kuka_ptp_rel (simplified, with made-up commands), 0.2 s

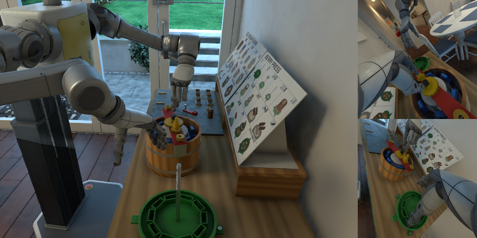R joints -11 90 12 131 98 -55 -11, 461 -409 1056, 0 0 -100, 68 73 0, 104, tips 9 -10 133, 25 112 135, 6 113 135, -11 113 131. L joints 60 30 -52 115 78 -63 -3, 515 -113 1045, -5 -19 -98, 1 98 -19, 16, tips 15 -28 134, 16 -74 136, 7 -47 80, -11 -43 71. Torso joints 773. Base. Camera 637 -931 1463, -11 86 -50, 99 14 2

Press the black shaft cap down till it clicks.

R: PTP_REL {A1 0.04, A2 -0.01, A3 -0.06, A4 -0.05, A5 0.02, A6 0.00, A7 -0.05}
L: PTP_REL {A1 -2.29, A2 0.43, A3 0.02, A4 3.06, A5 -7.76, A6 1.15, A7 8.77}
L: GRIP(15.4)
